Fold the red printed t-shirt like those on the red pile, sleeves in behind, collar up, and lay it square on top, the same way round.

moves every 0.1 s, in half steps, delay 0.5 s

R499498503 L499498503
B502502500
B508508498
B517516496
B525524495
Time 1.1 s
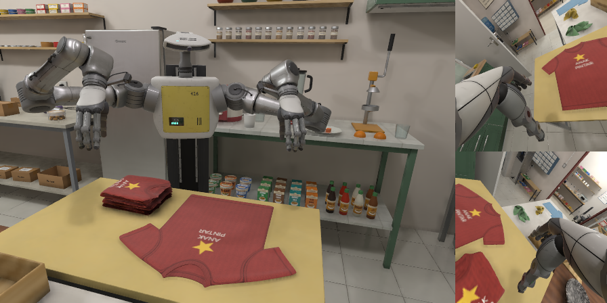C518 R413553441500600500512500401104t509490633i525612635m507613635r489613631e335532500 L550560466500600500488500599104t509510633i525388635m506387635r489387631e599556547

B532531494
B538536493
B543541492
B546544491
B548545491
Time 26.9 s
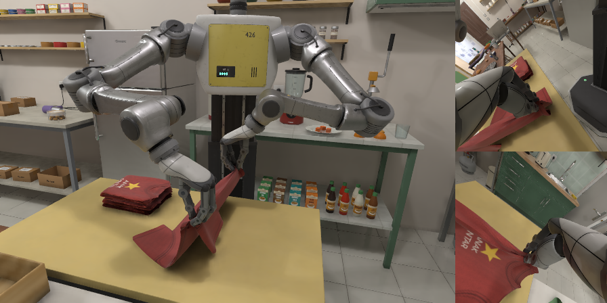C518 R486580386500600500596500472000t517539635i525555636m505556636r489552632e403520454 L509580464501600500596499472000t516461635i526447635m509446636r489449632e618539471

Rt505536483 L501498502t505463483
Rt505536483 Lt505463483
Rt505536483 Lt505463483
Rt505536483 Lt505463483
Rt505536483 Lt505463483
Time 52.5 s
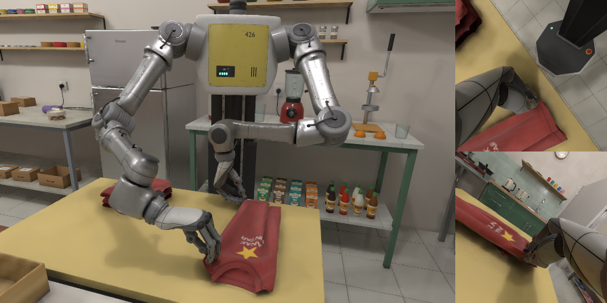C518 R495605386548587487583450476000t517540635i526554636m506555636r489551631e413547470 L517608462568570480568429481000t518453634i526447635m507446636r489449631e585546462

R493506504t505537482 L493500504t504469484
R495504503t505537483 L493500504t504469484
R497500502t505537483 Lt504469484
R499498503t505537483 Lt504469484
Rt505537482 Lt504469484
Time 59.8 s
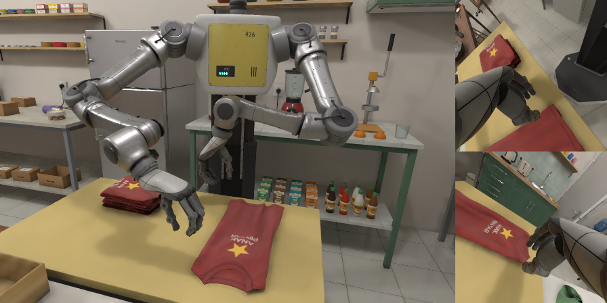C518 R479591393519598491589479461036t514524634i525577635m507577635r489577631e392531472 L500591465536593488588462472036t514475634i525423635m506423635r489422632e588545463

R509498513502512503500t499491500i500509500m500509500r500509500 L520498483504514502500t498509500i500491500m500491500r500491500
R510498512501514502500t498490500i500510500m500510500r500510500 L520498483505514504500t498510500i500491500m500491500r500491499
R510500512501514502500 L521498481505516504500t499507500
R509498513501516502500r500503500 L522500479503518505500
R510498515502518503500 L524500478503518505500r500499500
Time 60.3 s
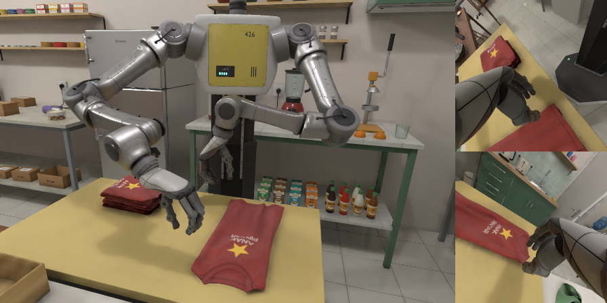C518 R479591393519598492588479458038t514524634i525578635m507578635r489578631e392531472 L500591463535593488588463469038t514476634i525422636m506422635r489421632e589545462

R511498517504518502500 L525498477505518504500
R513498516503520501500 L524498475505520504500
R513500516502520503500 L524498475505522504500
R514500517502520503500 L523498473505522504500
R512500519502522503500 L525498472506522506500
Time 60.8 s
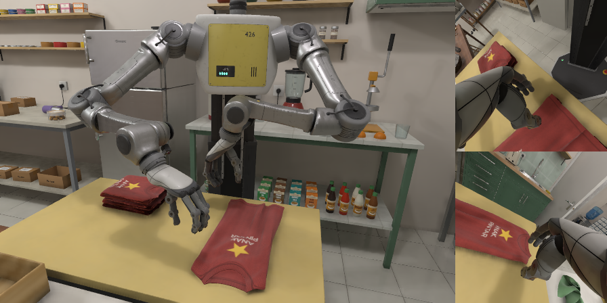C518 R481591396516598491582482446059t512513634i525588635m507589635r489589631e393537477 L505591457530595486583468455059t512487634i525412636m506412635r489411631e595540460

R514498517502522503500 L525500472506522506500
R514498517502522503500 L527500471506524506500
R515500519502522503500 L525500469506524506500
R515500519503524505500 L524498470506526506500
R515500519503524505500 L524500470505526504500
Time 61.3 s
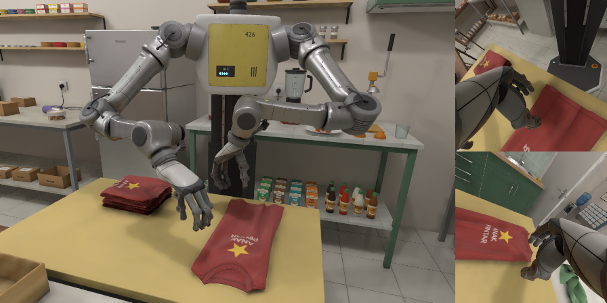C518 R484591400512599492571485431060t512513634i525589635m507589635r489589631e397546483 L511591450523596486573473438060t512487634i525412636m506412635r489411631e601534457

R515500519502524503500 L524500470505526504500
R516500521504524502500 L523498469506526506500
R516500521505526504500 L521498470506526506500
R516500518503526505500 L521500470506526506500
R516502518503524505500 L519502471506528506500
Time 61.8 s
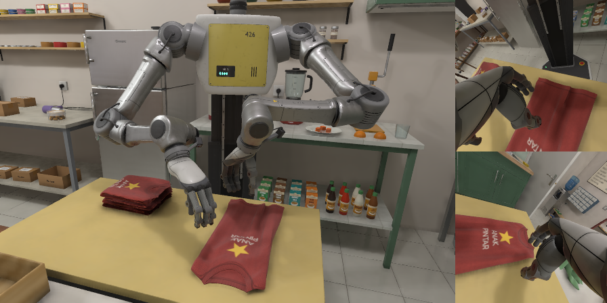C518 R487591404508599493554490416060t512513634i525589635m507589635r489589631e405555489 L517591442514598487558481421060t512487634i525412636m506412635r489411631e603529455

R516502521505524504500 L517502470506528506500
R516502521505526504500e542516502 L517500470507526503500
R517504520502526503500 L515502469506526501500
R519506521501524502500 L514506470503526501500
R518512524501524502500 L514512467502526499500
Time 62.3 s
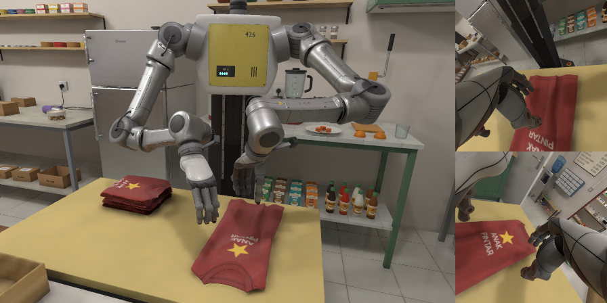C518 R491591409504600495533494406060t512513634i525589635m507589635r489589631e416563493 L523591433505599490537489408060t512487634i525412636m506412635r489411631e602524452

R519516526503524501500 L514514467502526499500
R521518525503524501500 L513518468502526499500
R520520523501524502500 L511520469502526499500
R517522520501522502500 L509520473502526499500
R514522517503522501500e531508508 L509520477502524499500
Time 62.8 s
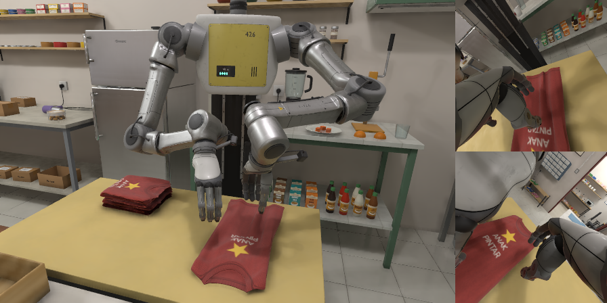C518 R495593414501600497509497400060t512513634i525589635m507589635r489589631e427568496 L527593424500600495513495401060t512487634i525412636m506412635r489411631e596522448

R511520514502522499500e518502495 L506520484502522499500
R509520511500520500500e509498487 L505520490502522499500
R503520505501516502500e507498488 L501518494501518497500
R501518502501510502500 L499518498499512498500
R499518503500504500500 L501518502
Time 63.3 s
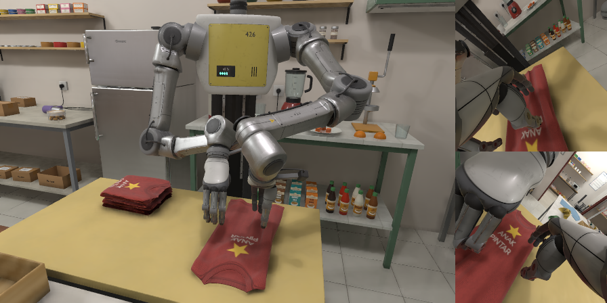C518 R500599420500600499487499401060t512513634i525589635m507589635r489589631e438573502 L530599416499600498488498401060t512487634i525412636m506412635r489411631e586521445

R500516504 L502518503
R501516502 L499516503
R501516502 L499516503
R499516503e493496493 L501516502
R499514503e488494489 L499514503
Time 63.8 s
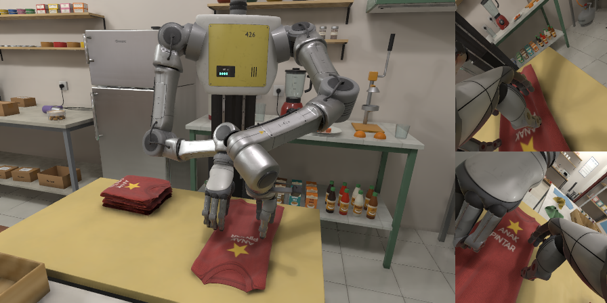C518 R501605422500600500473500404060t512513634i525589635m507589635r489589631e442573501 L531604413500600500473500404060t512487634i525412636m506412635r489411631e578522445

R500512500e494496490 L499512503
R501510502e500498496 L499512503
R501506502e501500497
L502500503
Lm500499500
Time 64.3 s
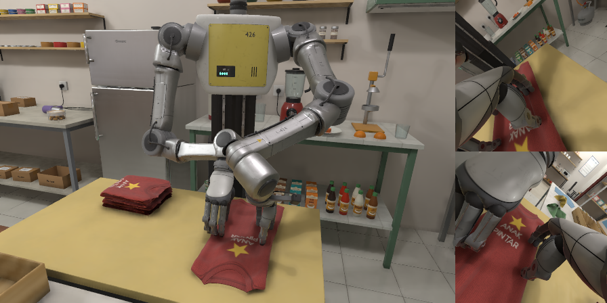C518 R501609422500600500473500404060t512513634i525589635m507589635r489589631e441573502 L531609413500600500473500404060t512487634i525412636m506412635r489411631e575524446

hold
R499500503t500503500i500498500m500499501r500498500 L501500502t500498500i500502500m500501500r500502500
R499502503t501506500i500495500m500495500r500495500 L501502502t501495500i500505500m500505500r500505500
R501504502 L499504503
Ri500495500m500495500r500495500 Lt501495500i500505500m500505500r500505500
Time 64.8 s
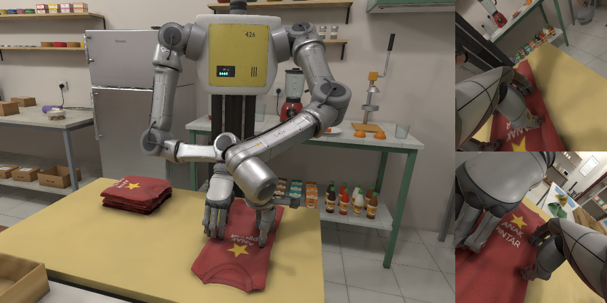C518 R501611422500600500473500404060t512513634i525589635m507589635r489589631e440573501 L531611413500600500473500404060t512487634i525412636m506412635r489411631e574526446

Rt501504500i500495500m500495500r500495500 Lt501496500i500505500m500505500r500505500
Rt501504500i500495500r500495500 Lt501496500i500505500r500505500
Rt501504500i500495500m500495500r500495500 Lt501496500i500505500m500505500r500505500
Rt501505500i500495500m500495500r500495500 Lt501496500i500505500m500505500r500505500
Rt501505500i500495500r500495500 Lt501496500i500505500r500505500
Rt501505500i500494500m500495500r500495500 Lt501496500i500505500m500505500r500505500
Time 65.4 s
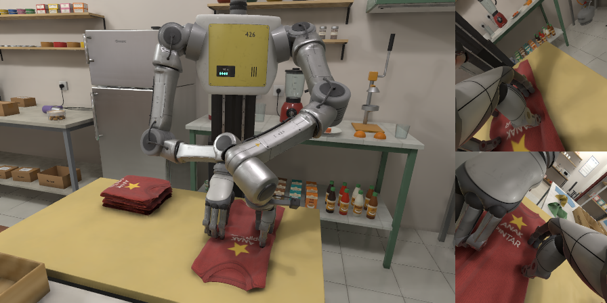C518 R501612422500600500473500404050t513517634i525584635m507584635r489583631e440573502 L531612413500600500473500404051t513483634i525416636m506416635r489417631e573526447

Rt501505500i500494500m500495500r500495500 Lt501495500i500506500m500504500r500505500
Rt501506500i500494500r500495500 Li500506500m500504500r500505500
Rt501506500i500494500m500495500r500495500 Lt501495500i500506500m500505500r500505500
Rt501506500i500494500r500495500 Lt501495500i500506500r500505500
Rt501506500i500493500m500496501r500495500 Lt501495500i500506500m500504500r500505500
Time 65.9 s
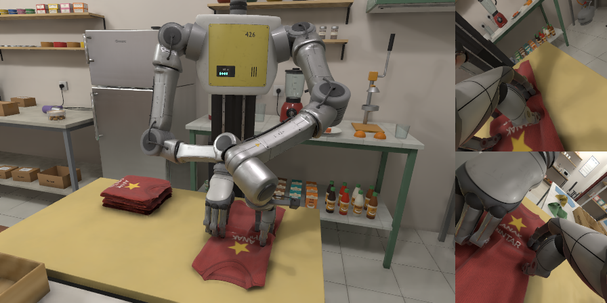C518 R501612422500600500473500404039t514522634i525577636m507577635r489575631e440573502 L531612413500600500473500404041t514479634i525422636m506422635r489425631e573526447

Rt501506499i500493499m500496500r500495500 Lt501495500i500506500m500505500r500505500
Rt501506499i500493499m500495500r500495500 Lt501494500i500507499r500505500
Rt501506500i500493500m500495500r500495500 Lt501494500i500507499m500505500r500505500
Rm500495500r500495500 Lt501494500i500507500m500505500r500505500
Rt501505500i499494500m500495500r500495500 Lt501493500m500504500r500505500
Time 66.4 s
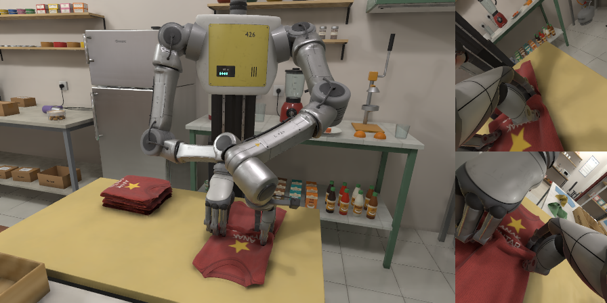C518 R501612422500600500473500404025t515528635i525569636m506570635r489567631e440573502 L531612413500600500473500404029t515474634i525430636m506429635r489433631e573526446

R499504503t501508500i499492499m500494500r500495500 Lt501493500i500506500m500504501r500505500
Ri500491499m500494500r500495500 Lt501492499i500507499m500505500r500505500
Rt501504499i500491498m500494499r500495500 L501504502t502491499i500508499m500505500r500505500
Rm500493499r500495500 Lt501495499i499507499m500506500r500505500
Ri499497499m500493499 Li499503499m500506500
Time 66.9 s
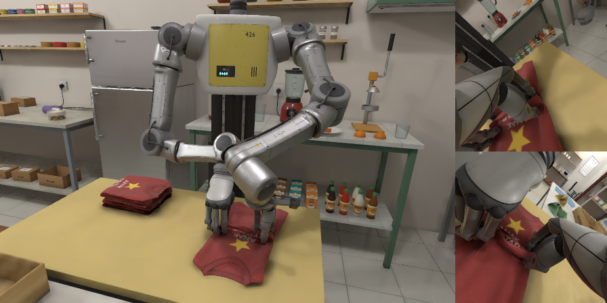C518 R501612422500600500473500404013t516533635i525561637m507564636r489560631e440573501 L531612413500600500473500404016t515469635i525438636m506436635r489440631e573526446

Rm500493499 Lm500506499
Rt501509498i498495498m499498498 Lt501495499m500507499
Rt503522493i496488495m499495496 Lt502485496i498508497m500504498
Rt504533487i495482492m499492495 Lt503473491i496515495m499506496
Rt505537484i494479490m499490495 Lt505462484i495521491m499509494
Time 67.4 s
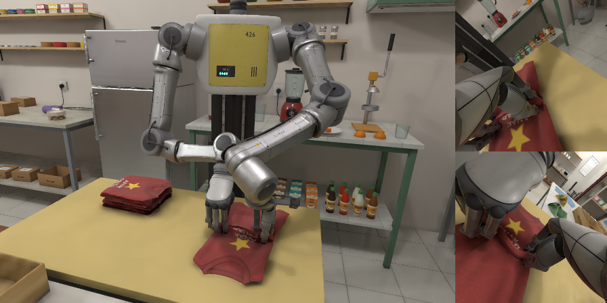C518 R501611422500600500473500404006t516533635i526555636m507558636r489552632e440573501 L531611413500600500473500404008t516466636i526444636m506441636r489447632e573526446

Rt504536484 Lt505462484
Rt504536485 Lt505463484
Rt504535485 Lt505463484i496520491m499510495
Rt504536485m500489495 Lt505463484
Rt504536484 Lt505462484
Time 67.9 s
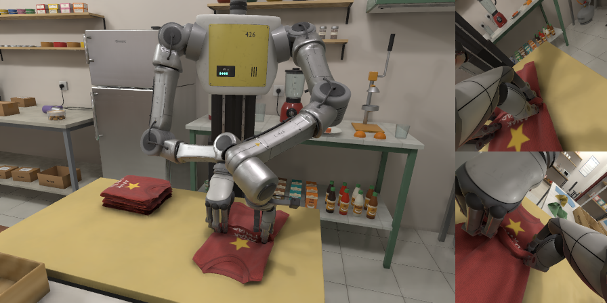C518 R501612422500600500473500404003t516536635i524554636m507556635r489551632e440573502 L531612413500600500473500404004t516465635i524445636m506444635r489448632e573526446

Rt505536484 Lt505462484
Rt505536484 Lt505462484m500511495
Rt505536484 Lt505462483
Rt505536484 Lt505462484
Rt505536484 Lt505462483
Rt505536484 Lt505462483
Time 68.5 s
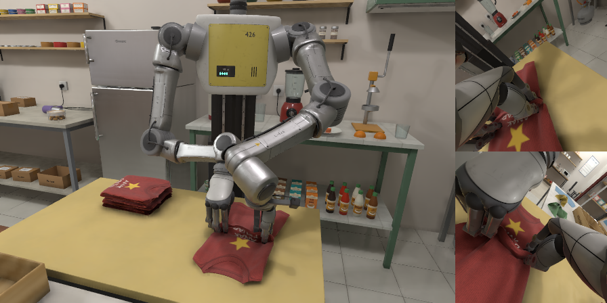C518 R501612422500600500473500404002t516536635i526554636m507556636r489551632e440573502 L530612413500600500473500404003t516464635i525446636m505444635r489448632e573526446

Rt505536484 Lt505462483
Rt505536484 Lt505462483
Rt505536484 Lt505462483
Rt505536484 Lt505462483
Rt505536484 Lt505462483
Rt505536484 Lt505462483
Rt505536484 Lt505462483
R500500500t505536484 L501500502t505462483
R499494498t505536484 L501494502t505462483
R498486497t505536484 L501486502t505462483
R497480495t505536484 L503480501t505462483
R497474495t505536484 L502474499t505462483
R498472494t505536484 L500472500t505462483
R497472492t505536484 L499472498t505462483
R496472491t505536484 L498470497t505462483
R496470491t505536484 L500468496t505462483
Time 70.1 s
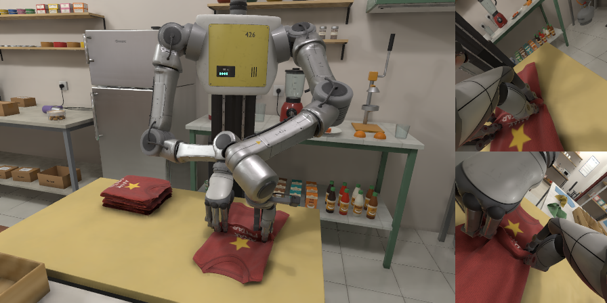C518 R501610421500600500473500404002t516536635i526554636m507556636r489551632e440573501 L531610413500600500473500404003t516464635i525446636m506445636r489448632e575525446

R496468491t505536484e501492476 L500468496t505462483e499472487
R497468488t505536484e500490474 L498468494t505462483e494462483
R497468488t505536484 L499468491t505462483e492466484
R495468489t505536484 L498470489t505462483e492476491
R495470489t505536484 L497470488t505462483
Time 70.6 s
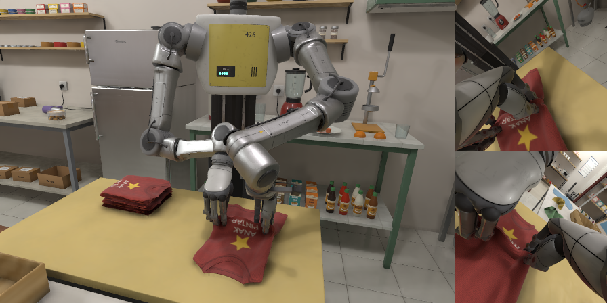C518 R500603418500600500473500404002t516537635i526554636m507557636r489551632e440572498 L530602412500600500473500404003t516464635i525446636m506445636r489448632e577522445

R495472489t505536484 L495470489t505462483
R498472489t505536484 L495472489t505462483
R499476491t505536484 L496478491t505462483
R497480492t505536484 L497480492t505462483e482482490
R500486496t505536484 L500486496t505462483e486482493
